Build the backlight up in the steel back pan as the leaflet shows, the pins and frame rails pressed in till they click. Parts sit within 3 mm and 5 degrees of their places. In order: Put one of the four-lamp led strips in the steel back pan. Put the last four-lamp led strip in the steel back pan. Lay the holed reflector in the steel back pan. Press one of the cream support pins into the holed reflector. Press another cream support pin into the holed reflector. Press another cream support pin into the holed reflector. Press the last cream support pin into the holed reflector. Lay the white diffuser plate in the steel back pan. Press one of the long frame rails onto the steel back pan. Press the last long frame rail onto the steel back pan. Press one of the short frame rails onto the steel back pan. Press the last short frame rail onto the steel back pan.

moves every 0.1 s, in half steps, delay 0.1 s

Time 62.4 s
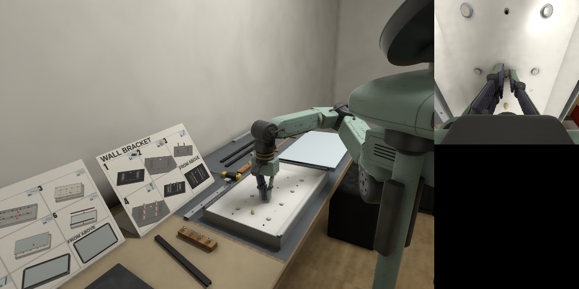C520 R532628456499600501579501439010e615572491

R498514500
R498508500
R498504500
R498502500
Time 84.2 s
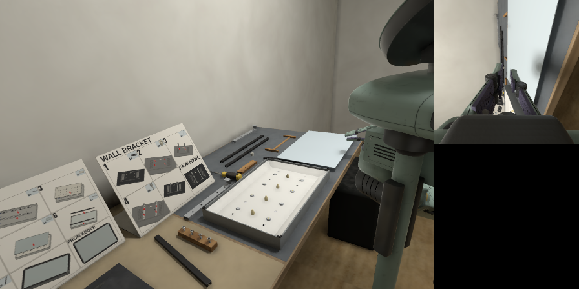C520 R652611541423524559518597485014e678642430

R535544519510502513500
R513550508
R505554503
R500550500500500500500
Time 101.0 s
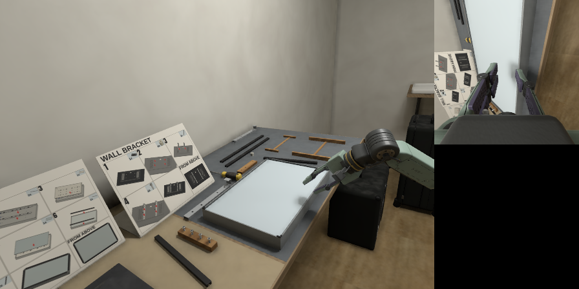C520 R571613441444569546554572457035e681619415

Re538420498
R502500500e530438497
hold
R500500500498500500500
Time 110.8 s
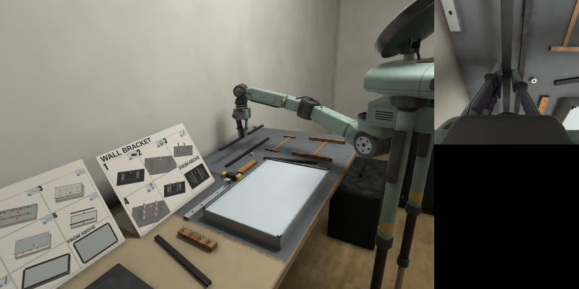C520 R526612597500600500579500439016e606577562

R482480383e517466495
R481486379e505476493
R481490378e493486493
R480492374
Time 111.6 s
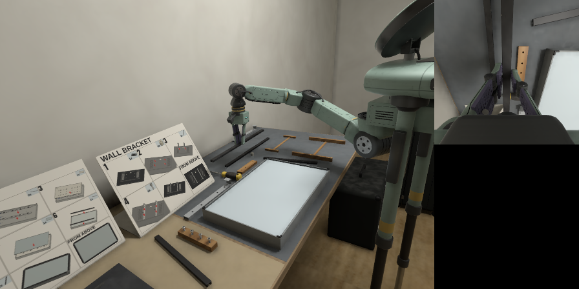C520 R518606545500600501579500439016e604567558

R478508374
R480512376
R480514376
R479516378
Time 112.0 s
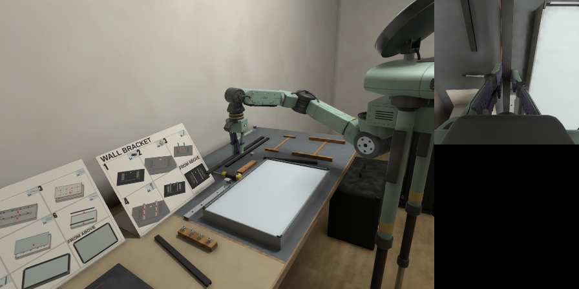C520 R513608519500600500579500439016e595566552

R481524392
R486530411
R490532439
R494530462
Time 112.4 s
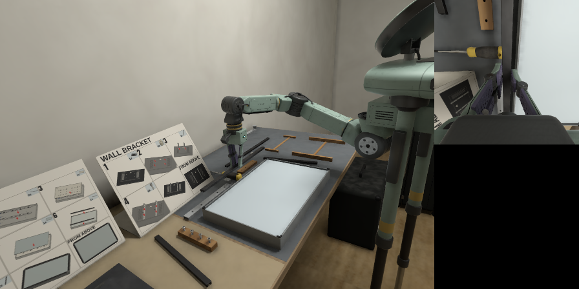C520 R509613495500600500579500439016e584567543

R497526482
R499520494
hold
hold
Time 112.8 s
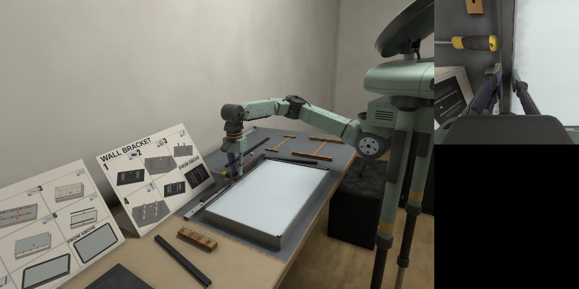C520 R509618490500600500579500439016e581569542

hold
R500500500
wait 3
R507502495
R515506490
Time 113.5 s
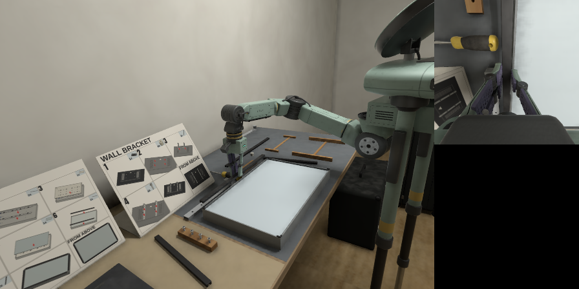C520 R509619490500600500579500439016e581569542

R515508490
R509508493
R505510495
R502510498
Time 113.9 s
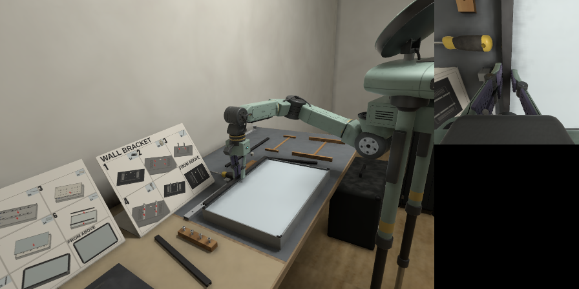C520 R511620488500600500579500439016e582569543

R500512500
R500514500
R500514500
R500512500
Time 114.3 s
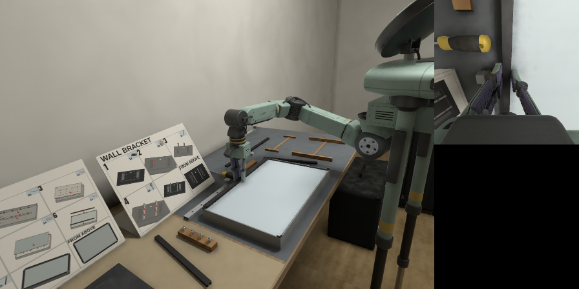C520 R511623488500600500579500439016e582571543

R500510500
R500506500
R500504500
R500502500
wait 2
R500502500500500500515
R500502500500500500505
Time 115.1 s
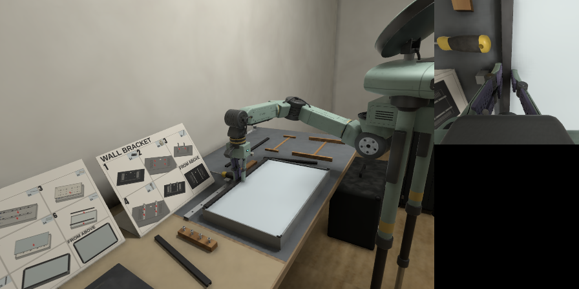C520 R511623488500600500579500439016e582571544

hold
hold
hold
hold
R500492500
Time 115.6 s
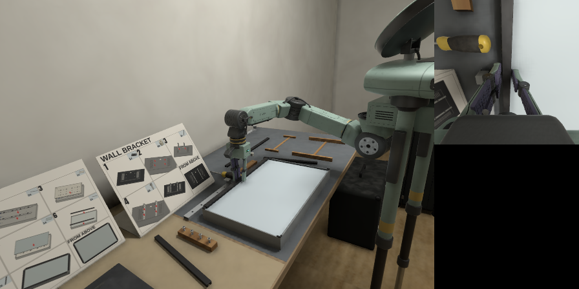C520 R511623488500600500579500439022e582571544

R500482502500500500503
R502472516
R508466535500500500504
R514462561
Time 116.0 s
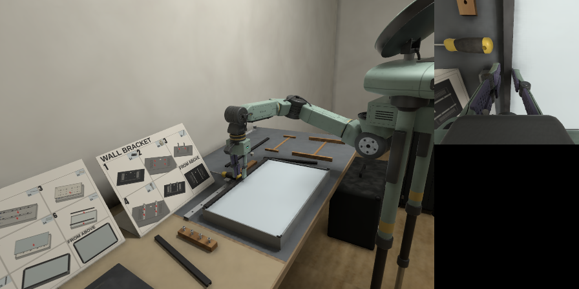C520 R512619490500600500579500439026e583569544

R519466582
R522474600
R524482614
R525486618
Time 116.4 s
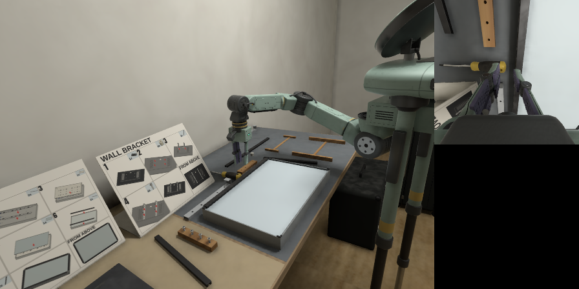C520 R516612509500600500579500439027e592567551

R524490616
R525494618
R525498618
R527502617
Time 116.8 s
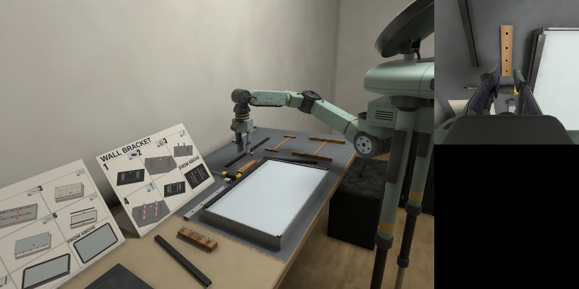C520 R522610535500600499579500439027e605568559

R527504617
R524508616
R525512618
R525516618
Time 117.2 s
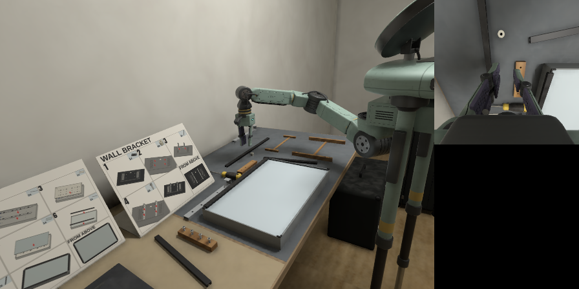C520 R527612560500600499579500439027e614571563

R524518614
R521520598
R516520576
R510516551
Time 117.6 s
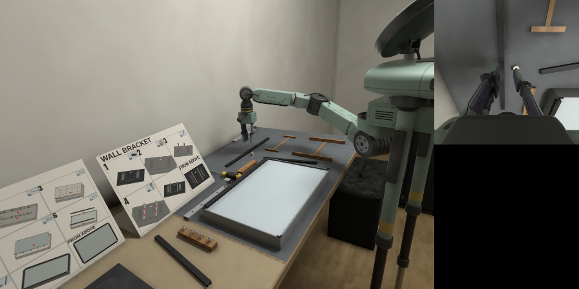C520 R532616582500600499579499439027e619574566

R507510529
R502504512
R501502504
hold
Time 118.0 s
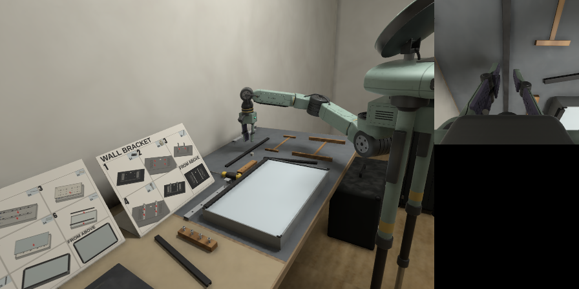C520 R533618588500600500579500439027e619575566

hold
hold
R500510500
R500524500
R498542500
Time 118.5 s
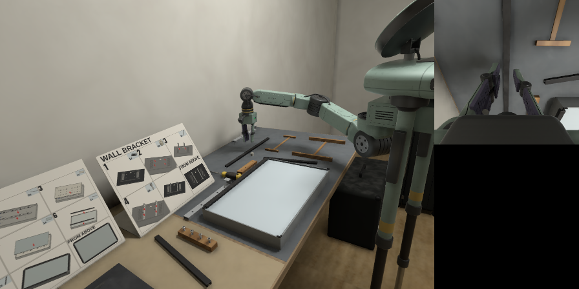C520 R533618588500600500579500439027e619575566

R498554498
R500552498
R502542500
R500526500
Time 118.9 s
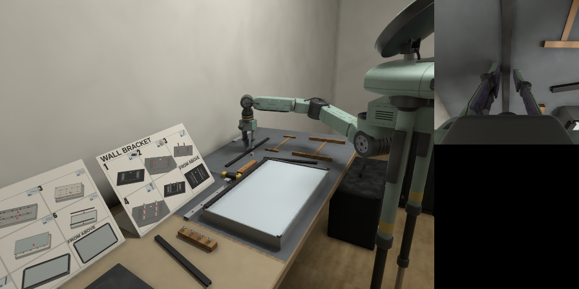C520 R533629588500600500579500439027e620580568

R500514500
R500506500
hold
R500500500500500500473
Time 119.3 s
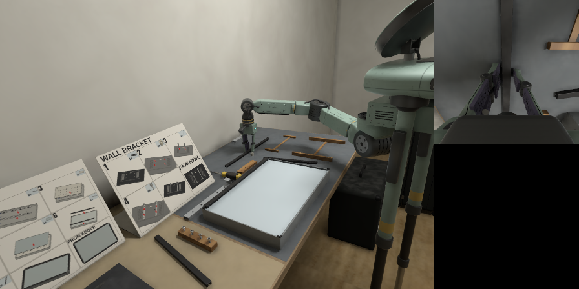C520 R533633588500600500579500439027e621582568

hold
hold
hold
hold
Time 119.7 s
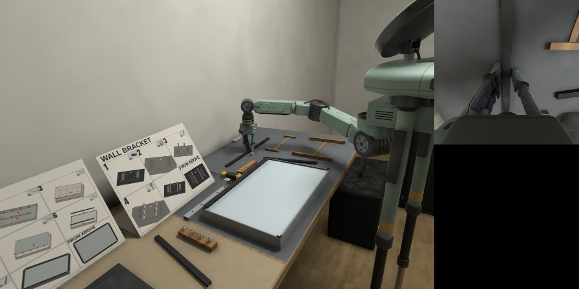C520 R533633588500600500579500439017e621582568

hold
hold
hold
R500490500
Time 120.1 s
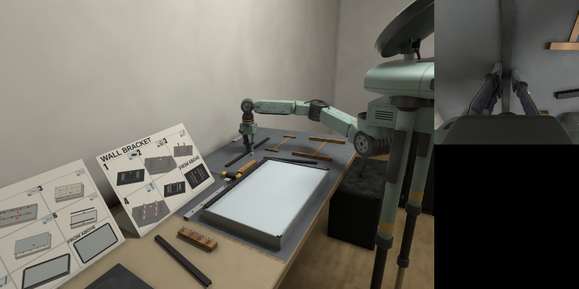C520 R533633588500600500579500439016e621582568

R500480500
R500462500
R500448498
R499436494
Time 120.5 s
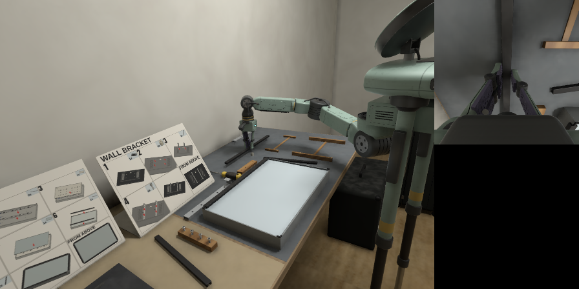C520 R533627588500600500579500439016e620580568

R502434486
R509440466
R515450443
R519464414e527486502
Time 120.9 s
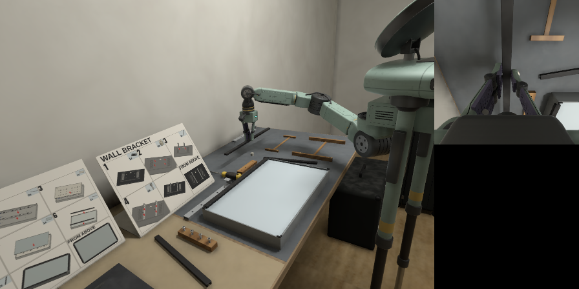C520 R535614583500600500579500439016e620573566

R524476393
R526482383
R529484376
R529488374
